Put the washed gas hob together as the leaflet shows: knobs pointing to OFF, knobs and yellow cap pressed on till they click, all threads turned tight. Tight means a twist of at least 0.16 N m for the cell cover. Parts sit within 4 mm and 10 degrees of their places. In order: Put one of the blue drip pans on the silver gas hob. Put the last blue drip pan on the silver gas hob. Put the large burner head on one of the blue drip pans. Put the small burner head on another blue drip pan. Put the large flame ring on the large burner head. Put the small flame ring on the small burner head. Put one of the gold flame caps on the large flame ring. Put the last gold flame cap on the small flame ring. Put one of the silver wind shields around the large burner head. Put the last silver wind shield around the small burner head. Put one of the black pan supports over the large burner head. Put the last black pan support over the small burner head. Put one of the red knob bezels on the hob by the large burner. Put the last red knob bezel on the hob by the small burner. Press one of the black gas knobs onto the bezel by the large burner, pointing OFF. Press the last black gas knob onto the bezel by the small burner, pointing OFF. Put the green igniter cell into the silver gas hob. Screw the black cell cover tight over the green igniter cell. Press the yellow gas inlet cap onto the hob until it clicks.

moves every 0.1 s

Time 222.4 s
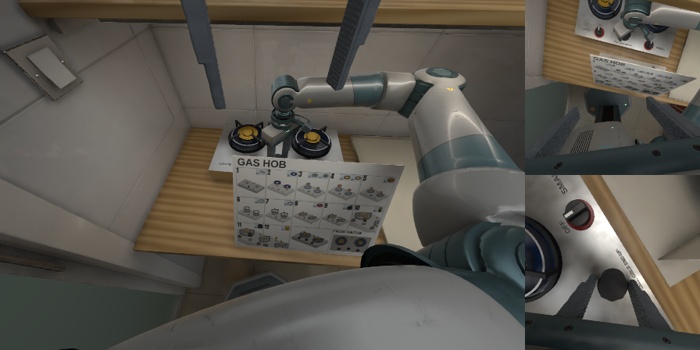C553 R515626359500600499434500425062e599554349 L506526299501600500596499527128e423479297

R499498499500424500500
R499498499500424500500
R499499499500424500500e498497501
R499499499500424500500
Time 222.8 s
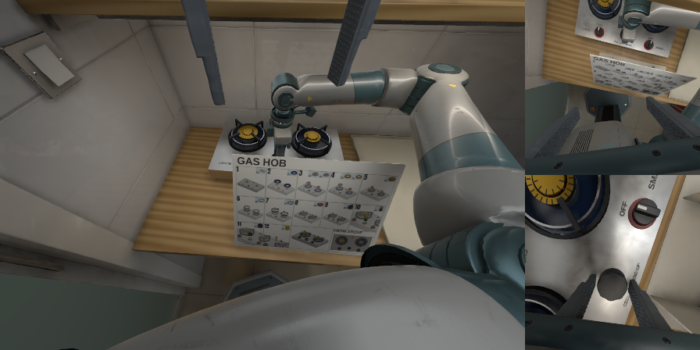C553 R515625359501600500513500401062e599552349 L506525298501600500596499527128e423478296

R499499499500424500500
R499498499500424500500
R500499499500424500500e500497500
R500499499500424500500
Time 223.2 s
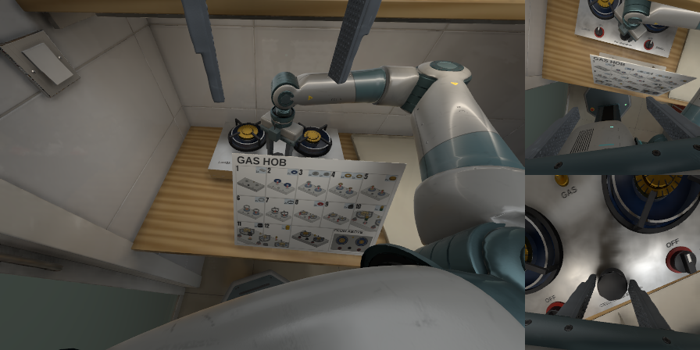C553 R515625359500600500583500445062e599551349 L506524298501600500596499527128e424478296

R500499499500424500500
R499499498500423500500
R499499498500424500497e499497501
R499499499500441500500
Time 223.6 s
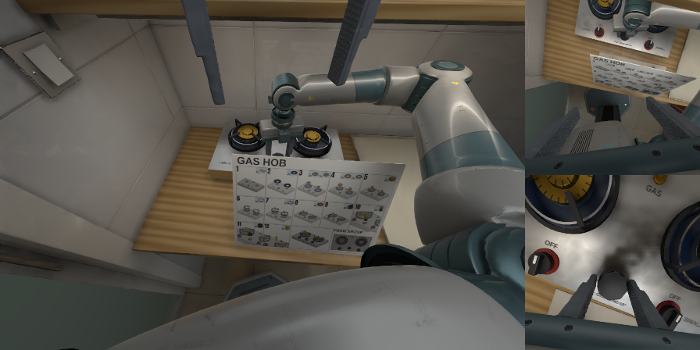C553 R515625359500600500597500526059e599551349 L506525299501600500596499527128e423478296

R500499499500464500497
hold
R500499499500495500497
hold
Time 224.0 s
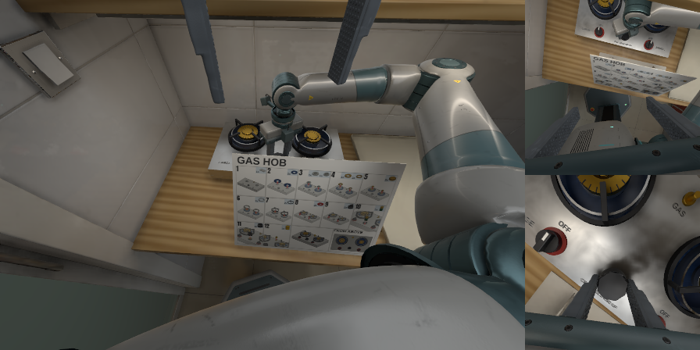C553 R515625359500600500589500546054e599550349 L506524298501600500596499527128e424478296

R500499499500500500497
hold
R500499499500501500497
R500499499500517500500
R500499499500540500500
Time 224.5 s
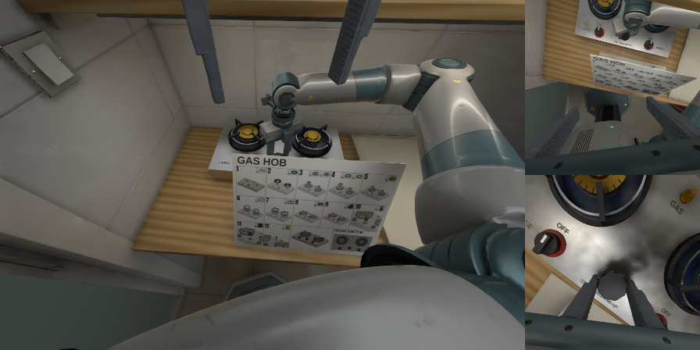C553 R515625359500600500592500539053e599550349 L506524299501600500596499527128e424478296

R500499499500560500500
R500499499500572499500
R500499499500576499500e498501501
R500499499500577500500
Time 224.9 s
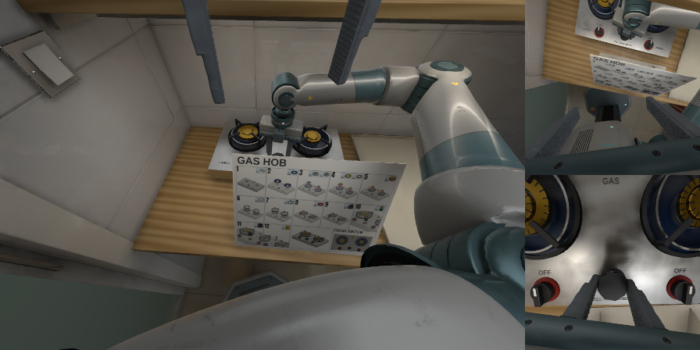C553 R515625359500600500593500463053e599551349 L506525298501600500596499527128e424478296

R500498499500576500500
R500498499500576500500
R500498499500576499500e498501501
R500498499500576499500
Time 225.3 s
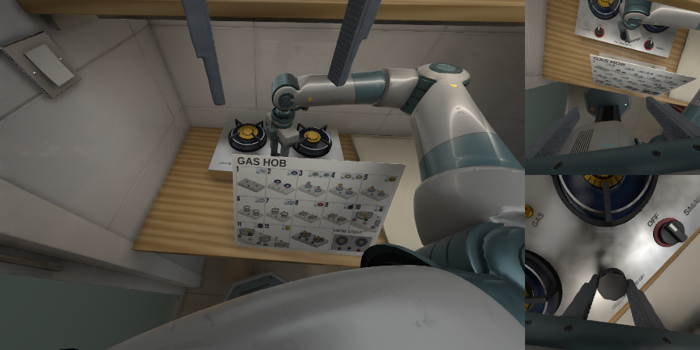C553 R515626359500600500534500406053e599552349 L506525298501600500596499527128e424479296

R500498499500576500500
R500498499500577500500
R500498498500577500500e500502500
R500498498500577500500
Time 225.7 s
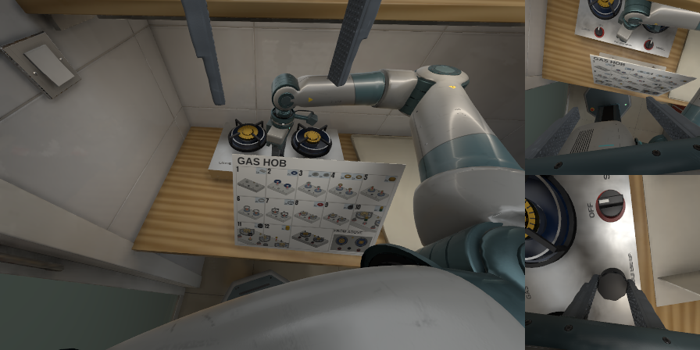C553 R515626359500600500451500413053e599553349 L506525298501600500596499527128e424479296

R500498498500576500500
R500498498500576500500
R500497498500576500500e500502500
R500497498500576500500
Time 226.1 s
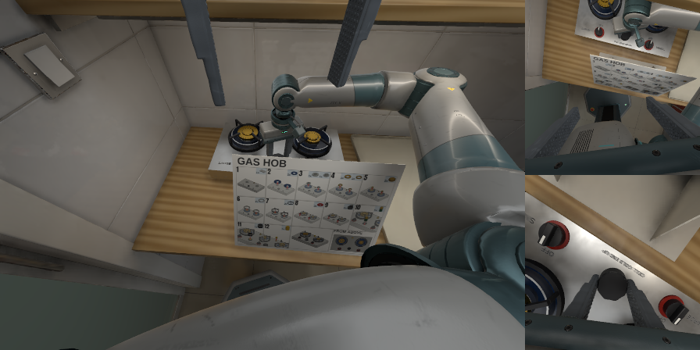C553 R515626359500600500402500479053e599554349 L506525298501600500596499527128e424479296

R500497498500576500500
R500497498500576500500e500502500
R500497498500576500500
R500497498500576500500e501501500
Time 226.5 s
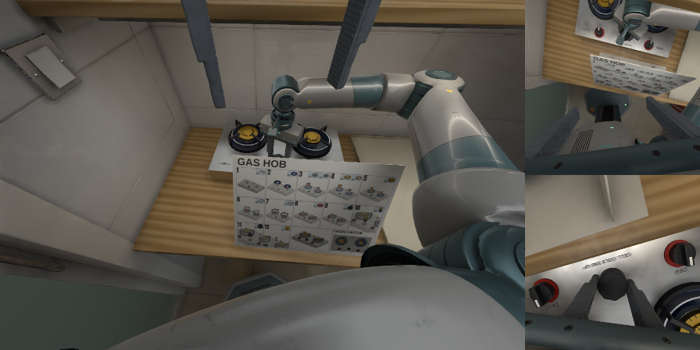C553 R515627359500600500420500560053e599556349 L506526298501600500596499527128e424479296

R500497498500576500500
R499497498500562500500
R499497498500539500500
hold
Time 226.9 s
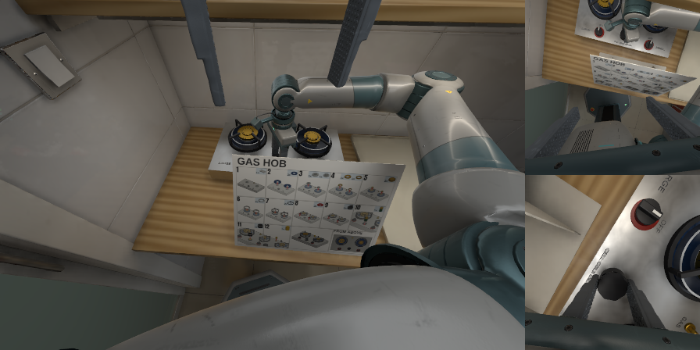C553 R515626359500600500471500596053e599556349 L506525298501600500596499527128e424479296

hold
hold
hold
R500497499500499500509
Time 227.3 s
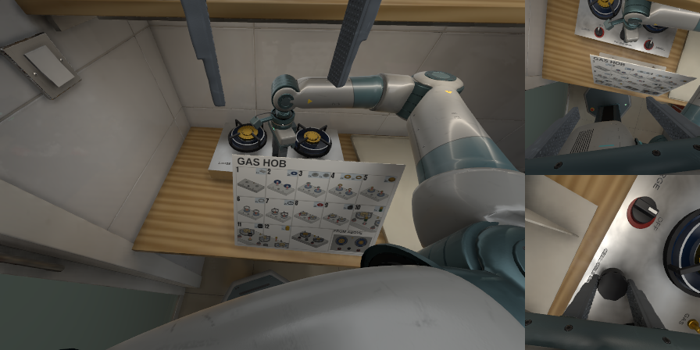C553 R515626359500600500474500597053e599556349 L506525298501600500596499527128e424479296

hold
R499497499
hold
R499499499500495500500
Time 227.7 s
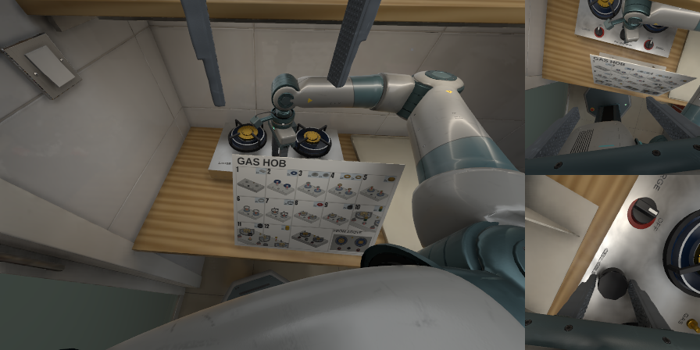C553 R515626359500600500473500596062e599556349 L506525298501600500596499527128e423479297

R499499499500475500500e501498500
R500499498500452500500
R500498498500435500500
R499499498500428500500e499495501
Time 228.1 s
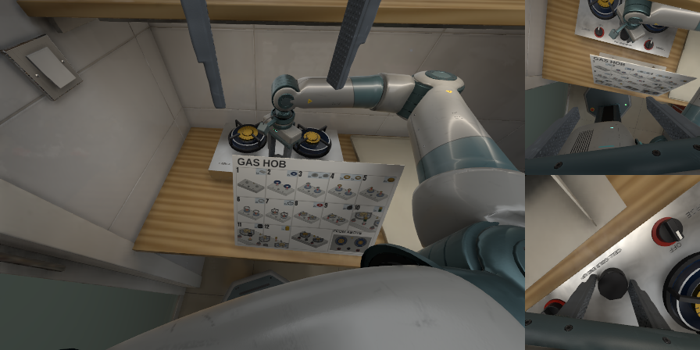C553 R515626359500600500430500571062e599556349 L506526298501600500596499527128e423479297

R499499499500426500500
R499499499500425500500
R500498499500425500500
R500498499500425500500
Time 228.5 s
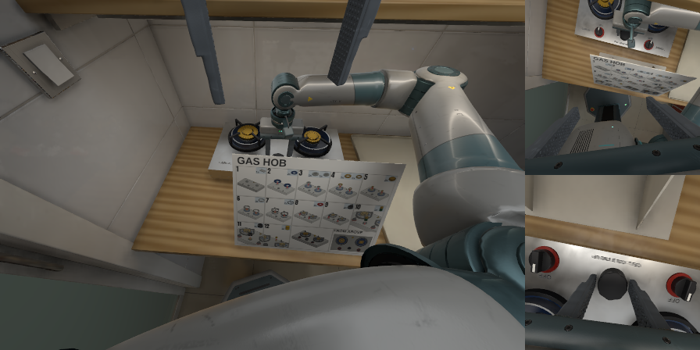C553 R515625359500600500400500495062e599554349 L506525298501600500596499527128e424478296

R500499499500425500500e501498500
R499499499500425500500
R499499499500425500500
R499499499500424500500e498497501
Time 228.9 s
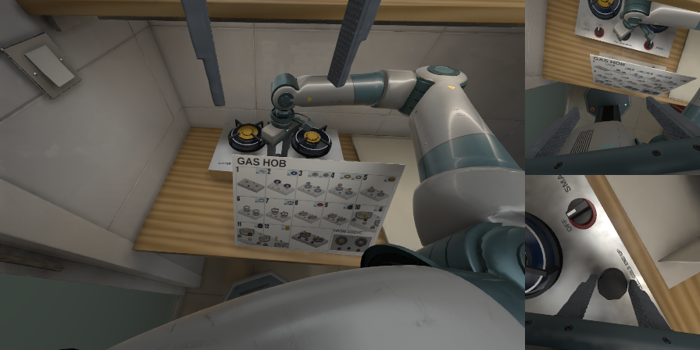C553 R515626359500600500437500422062e599553349 L506525298501600500596499527128e423479296

R500499499500424500500
R500499499500425500500
R499499499500425500500e501498500
R499499499500425500500
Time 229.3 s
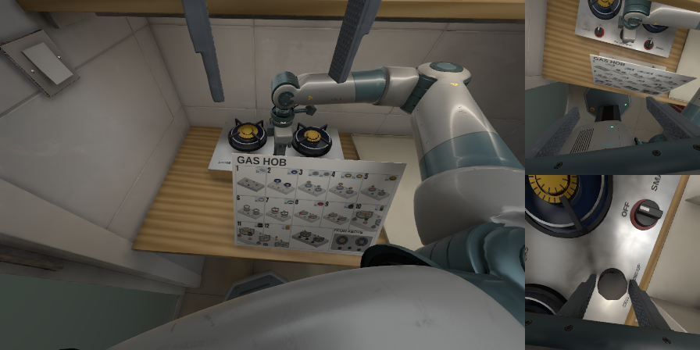C553 R515625359500600500516500401062e599552349 L506524298501600500596499527128e424478296

R499499499500425500500
R499499498500425500500
R499499498500425500500e499496501
R499499499500425500500
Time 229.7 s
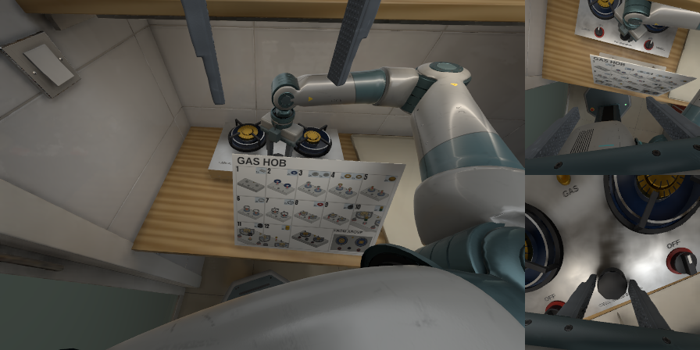C553 R515625359500600500584500446062e599551349 L506525299501600500596499527128e423478296

R500499499500425500500
R500498499500425500500
R500499499500428500497
R499499499500448499500
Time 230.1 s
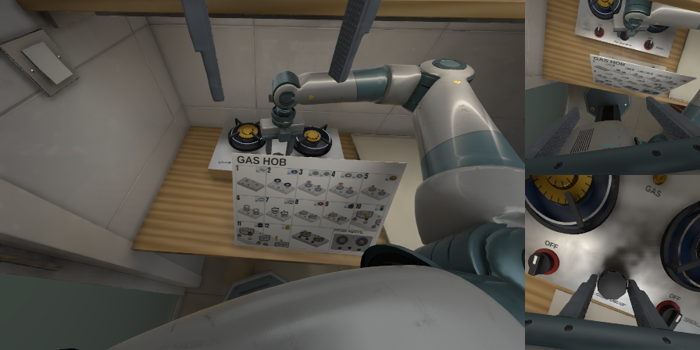C553 R515624359499600500597501525059e599550349 L506524298501600500596499527128e424478296

R499499499500471499497
hold
R500499498500497500497
hold
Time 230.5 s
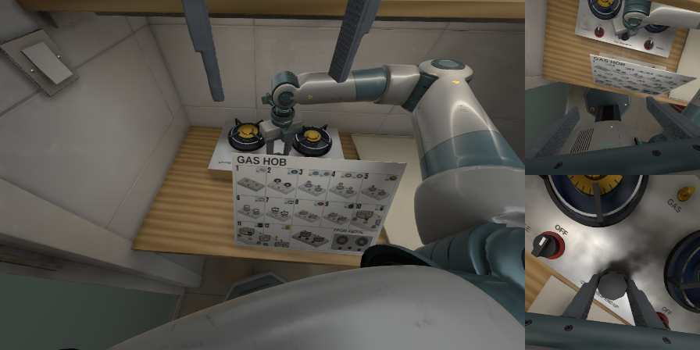C553 R515624359500600500591500540054e599550349 L506524298501600500596499527128e424478296

R500499498500500500497
hold
R500499498500504500500e500497500
R500499498500523500500e500499500
R500499498500546500500
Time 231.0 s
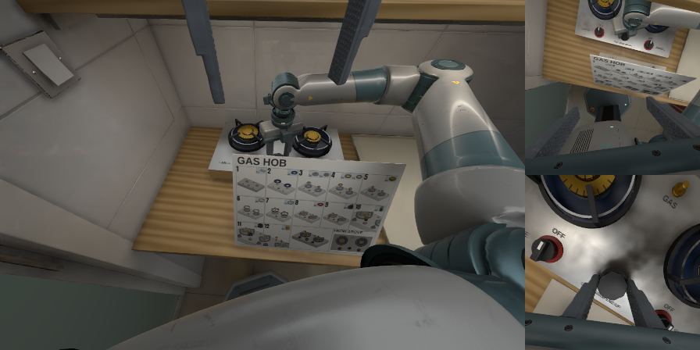C553 R515625359500600500596500529054e599551349 L506525298501600500596499527128e424479296

R500499498500564500500
R500499498500572500497e499500501
R500499498500575500500
R500499498500576500500
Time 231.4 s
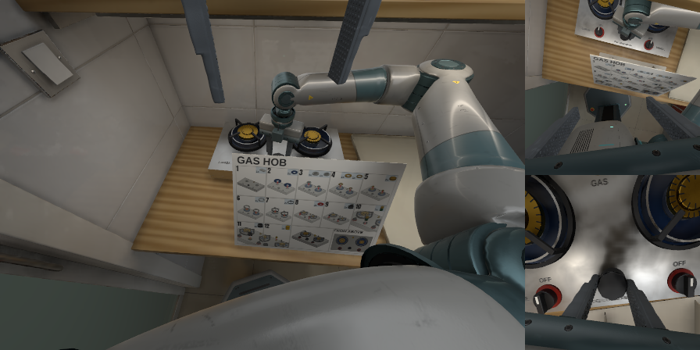C553 R515625359500600500589500453054e599550349 L506524298501600500596499527128e424478296

R500499498500576500500
R500499498500576500500
R500498498500576500500
R500498498500576500500e500501500
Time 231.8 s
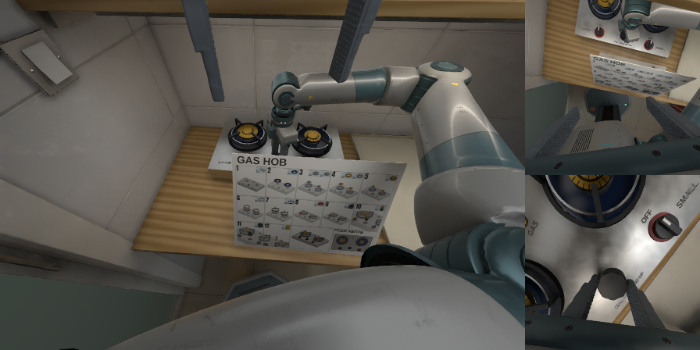C553 R515625359500600500524500403054e599551349 L506524298501600500596499527128e424478296

R500498498500576500500
R500498498500576500500
R500498499500576500500
R500498499500576500500e500503500
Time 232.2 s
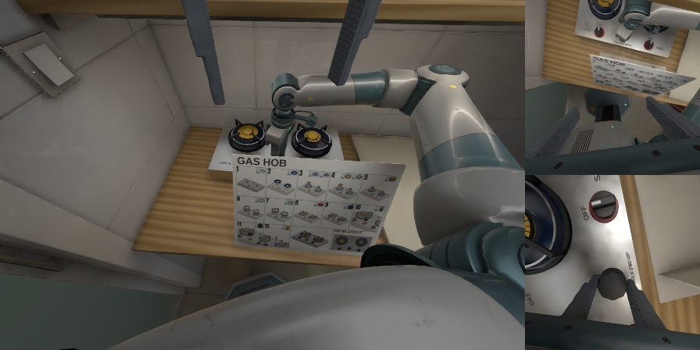C553 R515626359500600500444500417054e599553349 L506525298501600500596499527128e424478296

R500498499500576500500
R500498499500576500500
R500498499500576500500e500502500
R500498499500576500500
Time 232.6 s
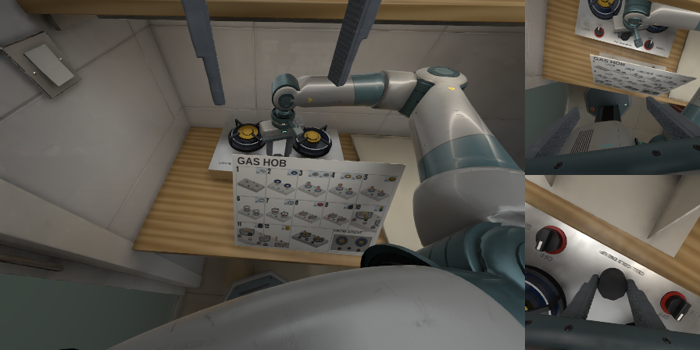C553 R515626359500600500401500486054e599554349 L506525298501600500596499527128e424478296

R500497499500576500500
R500498499500577500500e500502500
R500498499500578500500
R500498500500578500500
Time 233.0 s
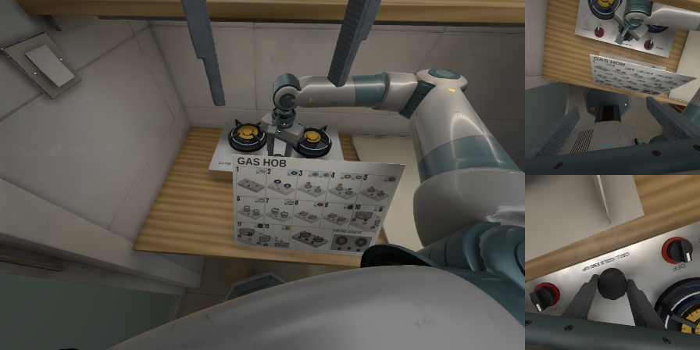C553 R515626359499600500423499564054e600555349 L506525298501600500596499527128e423479296

R500499499500575499500e498501501
R500499499500556499500
R500499499500533499500
hold
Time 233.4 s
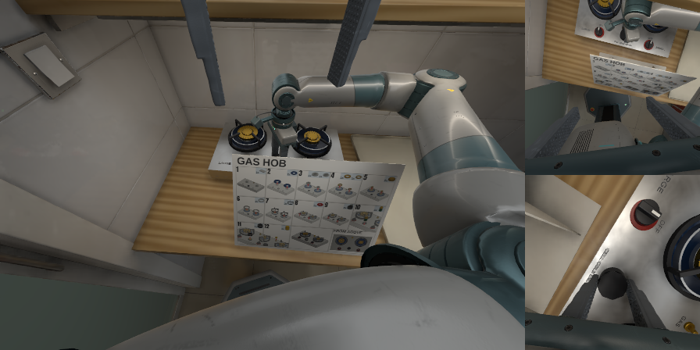C553 R515626359500600500471500596054e600555349 L506525298501600500596499527128e423479296

hold
hold
hold
R499499498500501500512
hold
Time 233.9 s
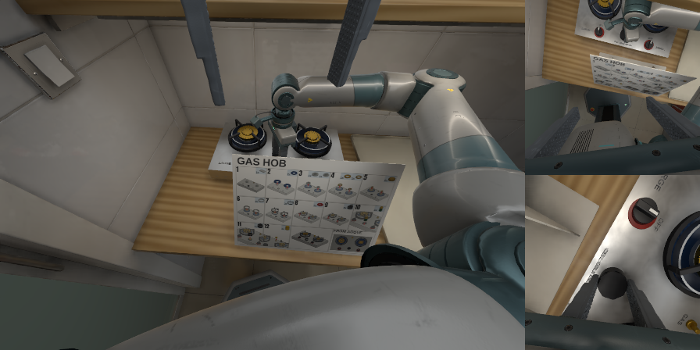C553 R515626359500600500472500596059e599555349 L506525298501600500596499527128e423479296

hold
hold
R500495499
R500486499
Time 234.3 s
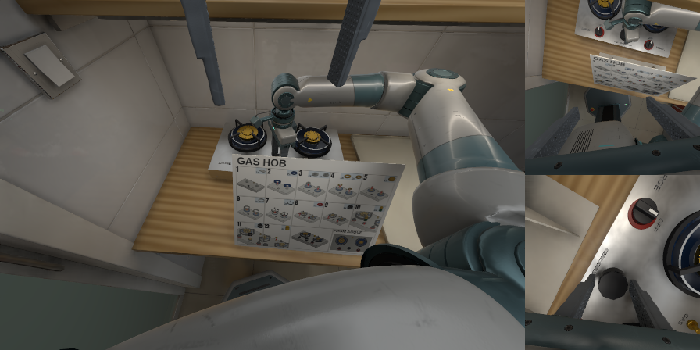C553 R515625359500600500473500596066e599555349 L506525298501600500596499527128e423479296

R505477498500498500500
R515470494500492500500
R528471491501486500500
R539478488500480500500
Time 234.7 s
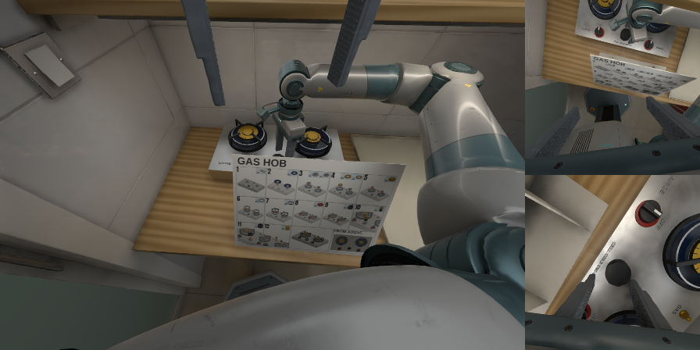C553 R521617357500600500464500593066e604551347 L506525298501600500596499527128e424479296

R545487486500477500472
R548493486500475500500
R549497486500475500500
R549498486500475499500
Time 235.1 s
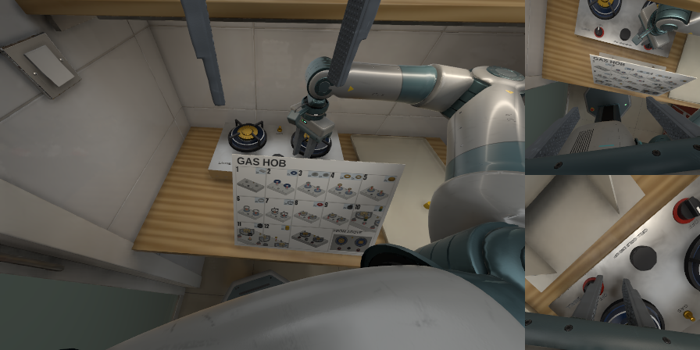C553 R536615353499600500440499580038e618550339 L506525299501600500596499527128e423479296

R548499486500475499500
R548499486500475499500e541499465
R549500487500475500500e541499462
R549500487500475500500e540499459
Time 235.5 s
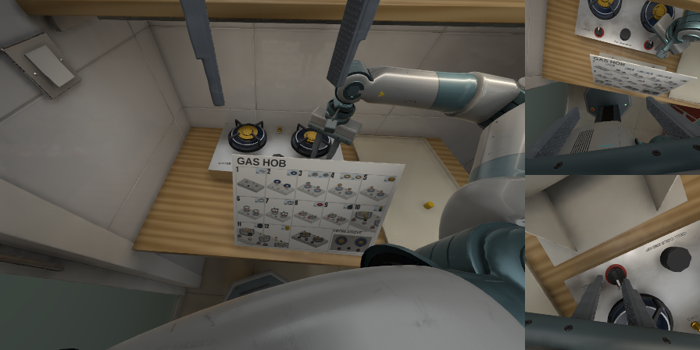C553 R552615350499600500420499560038e632550327 L506525299501600500596499527128e423479297

R549501487500475499500e538500457
R549503487500475499500
R549504488500475499500
R549506488500475499500
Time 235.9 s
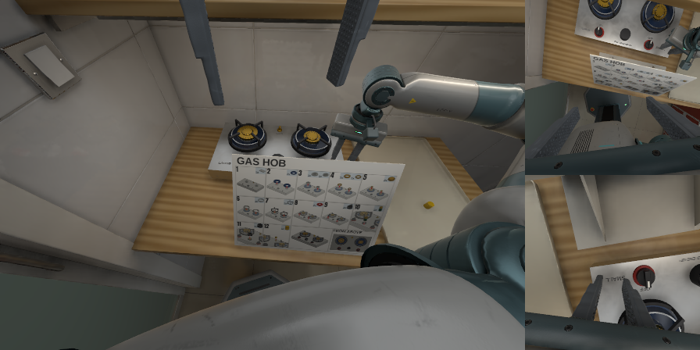C553 R568616346500600500406500535038e644550313 L506525299501600500596499527128e423479297

R549507488500475500500
R550509488500475500500
R550510488500475500500
R550510488500475499500
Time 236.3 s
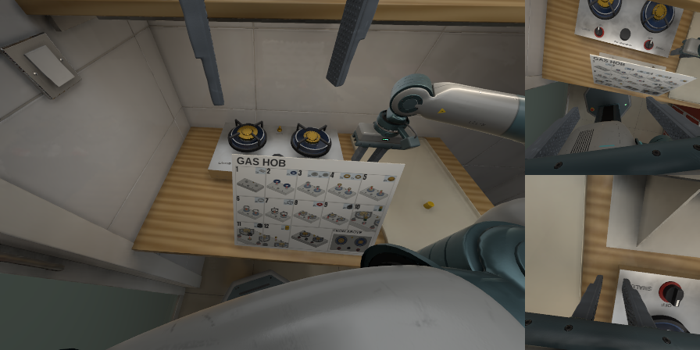C553 R584619343499600500400499508038e654550297 L506525299501600500596499527128e423479297

R549511488500475499500
R549511488500475499500
R549511488500475499500
R549510487500475500500e514498454
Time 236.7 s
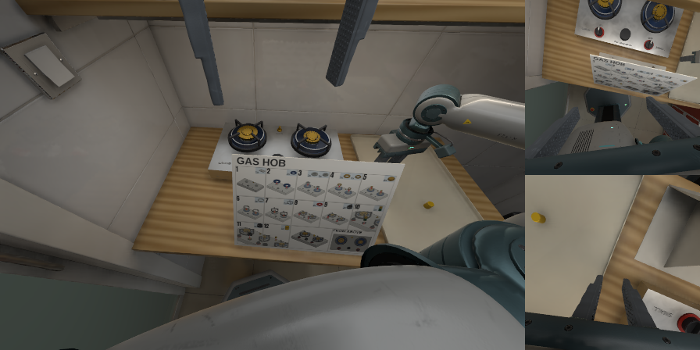C553 R600623339500600500402500480038e659550281 L505525299501600500596499527128e423479297

R549510487500475500500e512499456
R549510486500474500500
R549510486500474499500
R549511485500474499500
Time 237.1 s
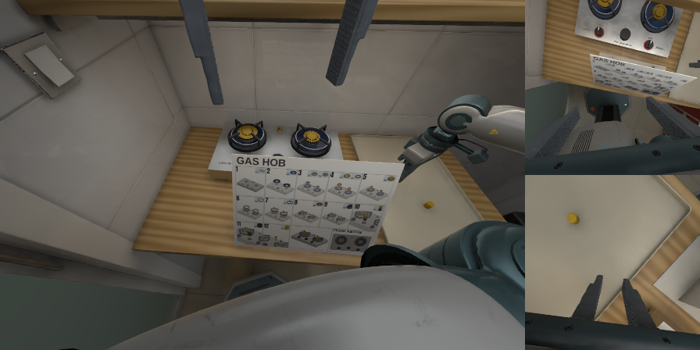C553 R616627335500600499412499453038e663549267 L505525299501600500596499527128e422479297

R549511484501475499500
R548511483501475500500e502497464
R547511482500475500500e502498465
R547510481500475500500e501499466
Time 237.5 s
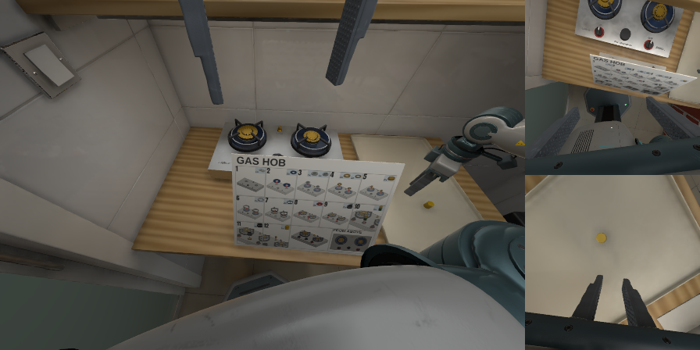C553 R632631330500600500428499430038e664547254 L505525299501600500596499527128e422479297

R546510480500475500500
R544510480500476499500
R539509480500479499500
R530506484501483499500
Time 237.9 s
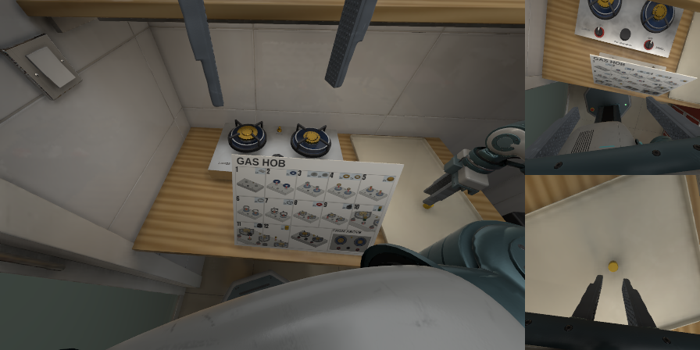C553 R646635324500600500449499414038e663547245 L505526299501600500596499527128e422479297

R520504488500488500500
hold
hold
hold
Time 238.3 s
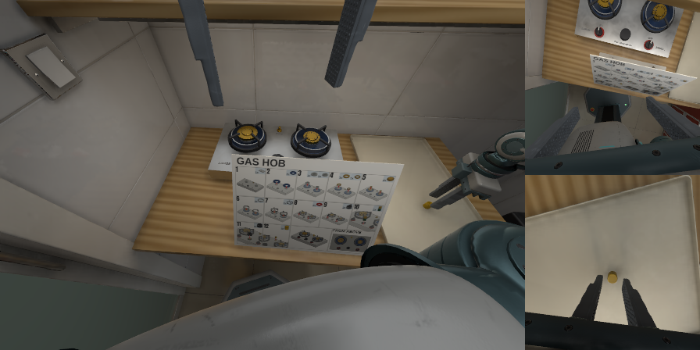C553 R649636322499600499456499410038e663546241 L505526299501600500596499527128e422479297

hold
hold
R500511499
R500522499
R500525499e501505507
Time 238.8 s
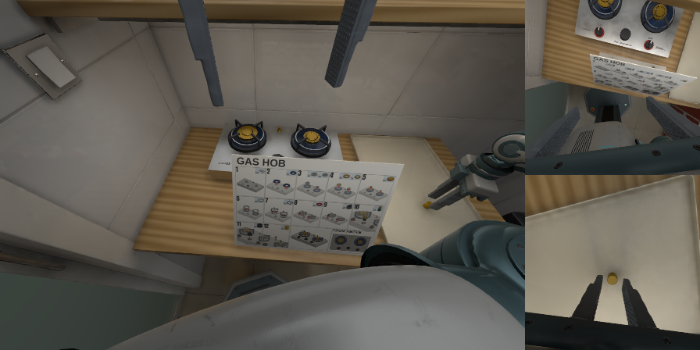C553 R650639322500600499456499410038e663546242 L505526299501600500596499527128e422479297

R500519499501500499500
R500510499
R500504498
R499501498
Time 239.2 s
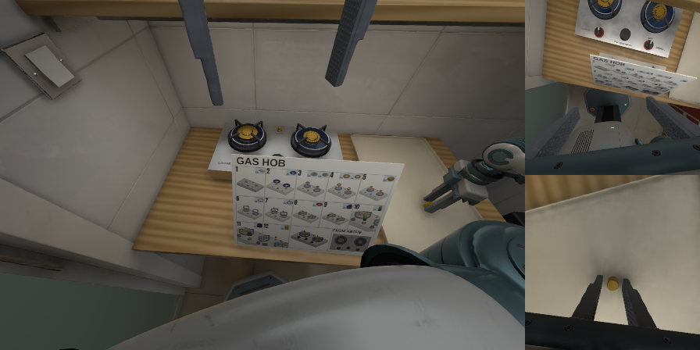C553 R650644322500600500456500410038e663547243 L505525299501600500596499527128e422479297

hold
hold
R500499499500500500471
hold
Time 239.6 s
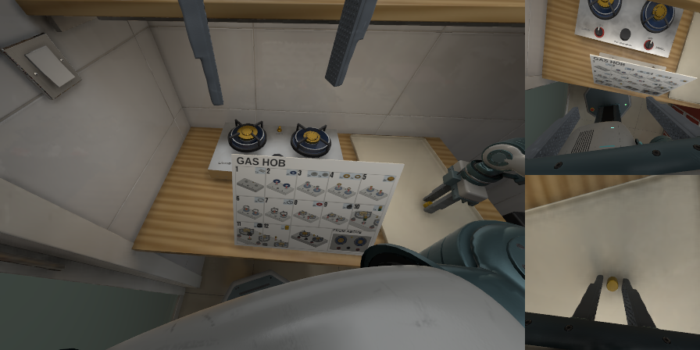C553 R650644322500600500456500410023e663547243 L505525299501600500596499527128e422479297

hold
R499499499
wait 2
R499493499
R498486500
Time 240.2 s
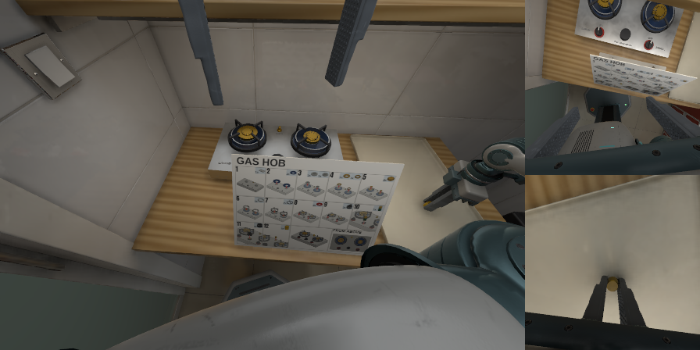C553 R650643322500600500456500410020e663547243 L505525299501600500596499527128e422479297

R490474506500497500500
R479465513500492500500
R464463523500487500500e501502525
R452467530500482500500e501506538
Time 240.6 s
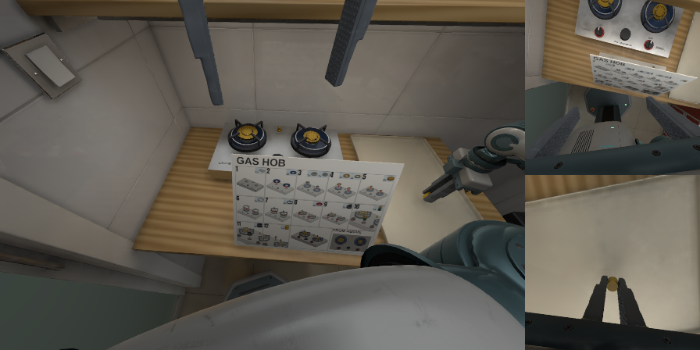C553 R643633327501600500464500407020e663546245 L505525299501600500596499527128e422479297

R445473536500480500500
R442476538500478500500
R440478538500478500500
R440478538500478501500
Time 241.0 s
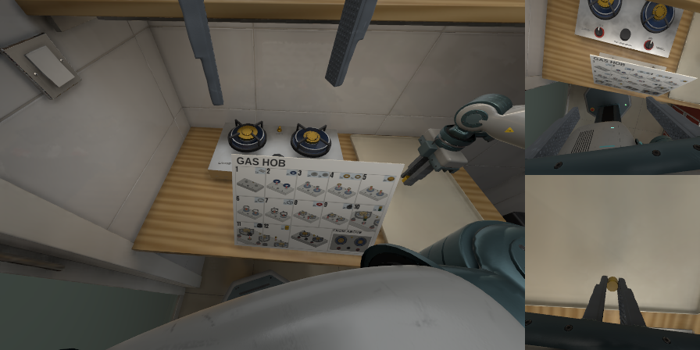C553 R624626339501600500487500401020e663548262 L505525299501600500596499527128e422479297

R440478538500478501500
R440478538500478500500
R439478538500478500500
R439478539500478500500
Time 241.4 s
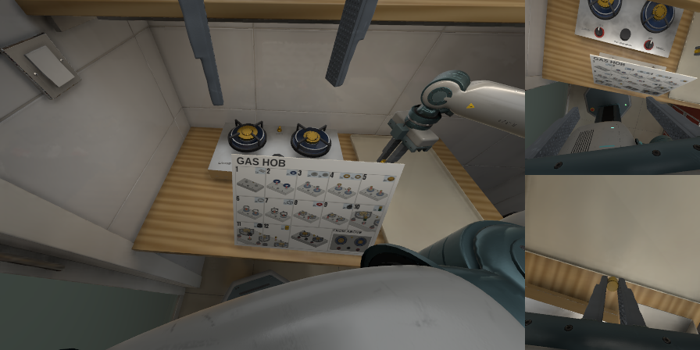C553 R605619352500600500512500401020e659550283 L505525299501600500596499527128e422479297

R439479539500478500500
R440479538500478500500
R440479538501478500500e465499565
R440480538501477500500e462496563
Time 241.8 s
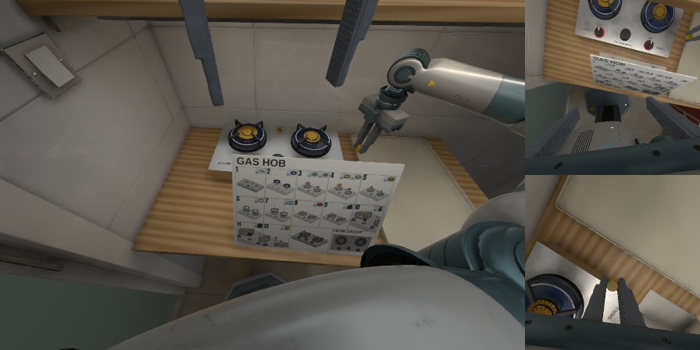C553 R586613365501600500536499407020e649551305 L505525299501600500596499527128e423479297

R439483539501477501500e457496562
R438487539500477500500e454496559 Le501502500
R438491539500477500500
R438494540501477500500
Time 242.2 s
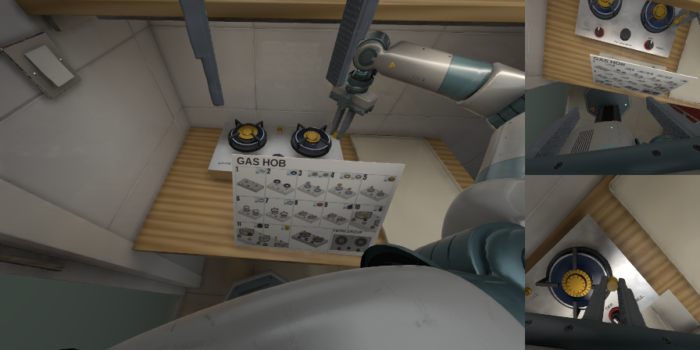C553 R567609378501600499559499419020e635549324 L506525299501600500596499527128e423478296

R437496540501477500500
R437497540501477501500
R437498539501477501500
R438499540501477501500
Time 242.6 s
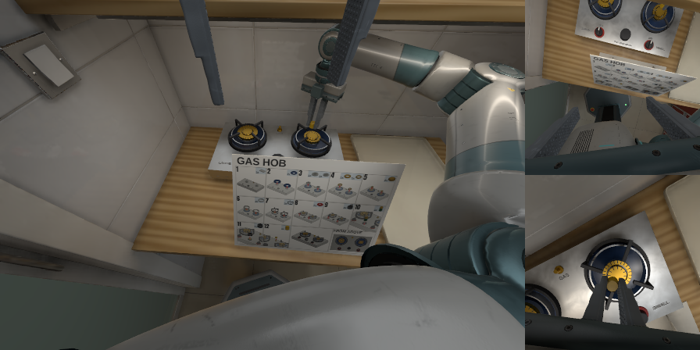C553 R547608391500600499578499437020e617549339 L506525298501600500596499527128e423478296

R438502540501478500500
R440506539501478500500e434500532
R446518535502480500500
R454530529502483500500
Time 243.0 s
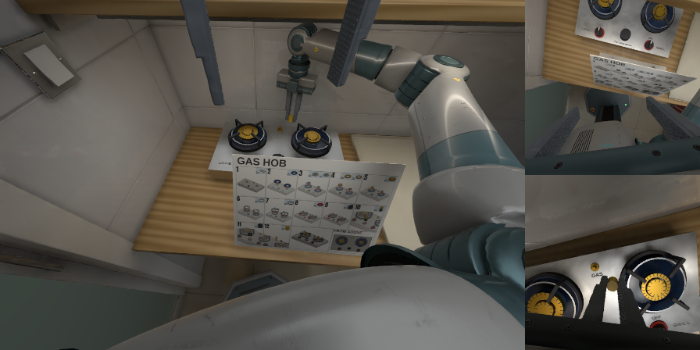C553 R528611404500600499591499458020e597549350 L506525298501600500596499527128e423478296

R467533521502488500500
R477528514501492500500
R488516508501495500500
R494508503
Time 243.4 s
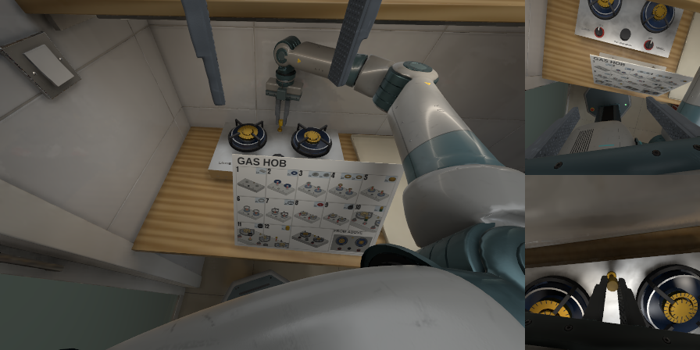C553 R521620408500600499594499466020e586553354 L506525298501600500596499527128e424478296

hold
hold
hold
R499501498
R499504498
